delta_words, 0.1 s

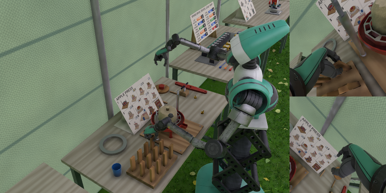R 78 915 1727, 0 100 0, -93 0 36, 27, tips 16 18 124, 15 77 125, 6 43 74, -10 40 66, -21 39 59. L -2 1205 1261, -1 100 0, 82 0 -57, 17, tips 15 -31 125, 24 -61 126, 7 -64 125, -10 -40 66, -21 -39 60. Base. Camera 1309, -2 57 82, 100 4 0

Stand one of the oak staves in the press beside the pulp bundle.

R right 0 close 1t500500500i500500500m500500500r500500500l500500500 L right 0 close 17t500495500i500507500m500505500l500500500 B500500500
